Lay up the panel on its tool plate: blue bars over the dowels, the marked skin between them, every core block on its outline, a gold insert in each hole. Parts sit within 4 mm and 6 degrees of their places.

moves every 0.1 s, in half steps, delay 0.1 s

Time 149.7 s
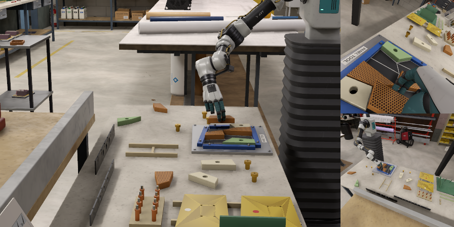C516 R552658797521598501505500400045t515514625i523575625m506574625r491540565l479539558e571589891

R498526494504498502500
R500530493504498502500
R500524497
R503520500
R504518502t500502500i500499500
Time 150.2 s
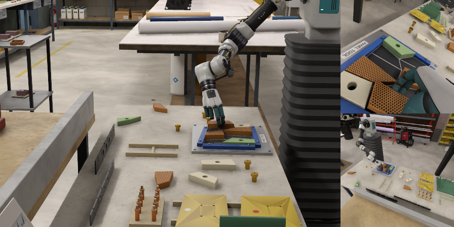C516 R551664796520598503507502400045t515514625i523575625m506574625r491540565l479539558e574593886

R503510500t500501500
Rt500499500i500501500m500501500
Rt500497500i500504500m500504500
Rt500495500i500506500m500506500
Rt500496500i500506500m500507500r500500501l500500501
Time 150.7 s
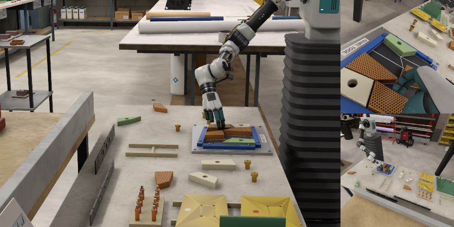C516 R551667796520598503507502400051t515511625i523578625m506578625r491540565l479539558e576594884

Rt500499500
Rt500501500
hold
hold
R497476502500502500500
R489456505501508502500
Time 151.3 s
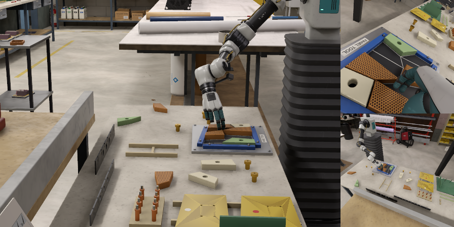C516 R551666796520598503506502400056t515511625i523582625m506582625r491540566l479539559e575593885

R461458510500524507500
R437478518500542510500t500499500i500502500m500502500
R419492520499552513500
R414494521501556512500
R413496519502556513500
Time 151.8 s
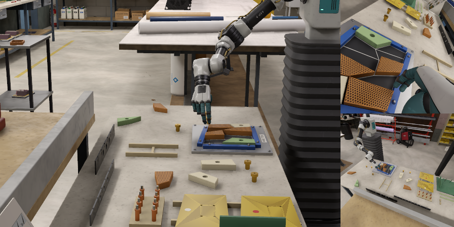C516 R537660799514599498477502403058t515510625i524583625m506584625r491540566l479539559e571590892

R413498519505556514500
R417498517505554514500
R418498516506554513500
R430500515505546511500
R448502512506536508500
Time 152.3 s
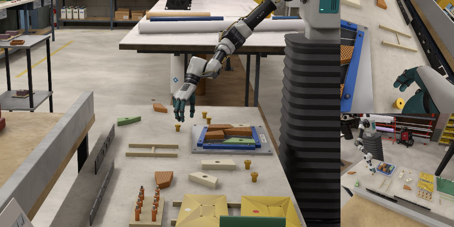C516 R513660804502600499433500426059t515510625i524584625m506584625r491540566l479539559e573591888

R471502508503520505500
hold
hold
hold
hold
B500500499
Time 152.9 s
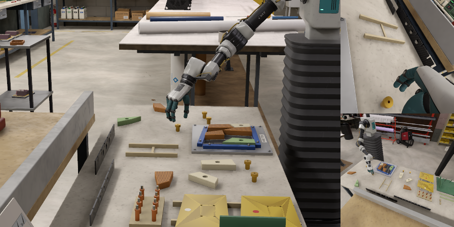C516 R509661805500600500427500432059t515510625i524584625m506584625r491540566l479539559e574592885

B501500492
B504501480
B506501464
B509502449
B510502439
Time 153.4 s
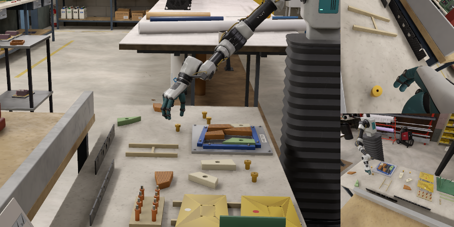C516 R502661819500600500421500439059t515510625i524584625m506584625r491540566l479539559e574592892

B512502430
B513502425
B513502422
B513502425
B512501429
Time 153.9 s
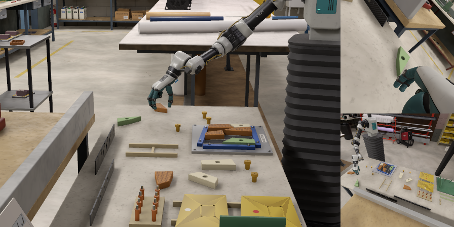C516 R490661856500600500409500459059t515510625i524584625m506584625r491540566l479539559e576592909

B511501437
B508501448
B506502462
B503501478
hold
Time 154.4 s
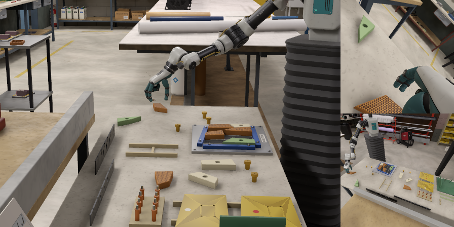C516 R486661888500600500403500477059t515510625i524584625m506584625r491540566l479539559e581592925

hold
hold
hold
R504516499
R507536500500502500500
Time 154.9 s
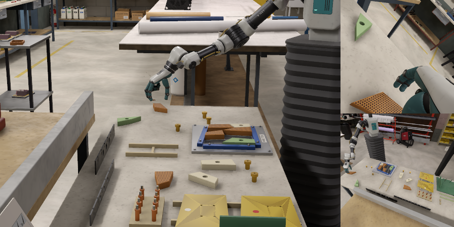C516 R486662889500600500403500477059t515510625i524584625m506584625r491540566l479539559e582592925

R507546500
R504536499
R503520500
hold
hold
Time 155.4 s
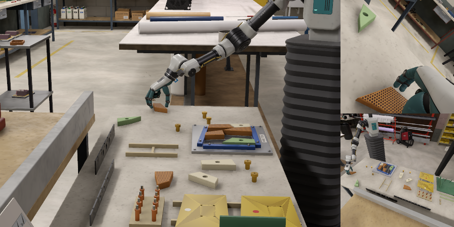C516 R486670889500600500402500478059t515510625i524584625m506584625r491540566l479539559e583595919

Rt500504500i500495500m500495500
hold
Rt500504500i500495500m500495500
Rt500503500i500495500m500495500
Rt500504500i500495500m500495500
Ri500495500m500495500
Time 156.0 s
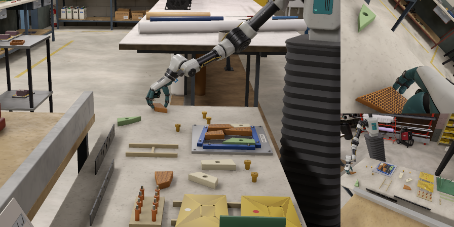C516 R486670889500600500402500478047t515515625i523577625m506577625r491540566l479539559e583595919

Rt500504500i500495500m500495500
Rt500499500i501500500m500495500
Rt500502500i500499500m501500500
Rt500503499
Rr499501499l500500499
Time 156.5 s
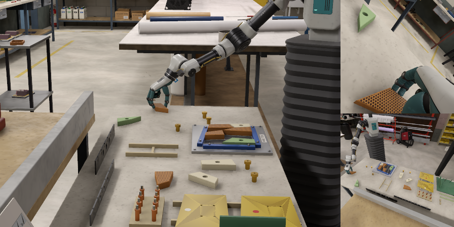C516 R486670889500600500402500478043t515515625i524574626m506573626r491540566l479539559e583595919

hold
Rm499499500
hold
Rt501502500
hold
hold
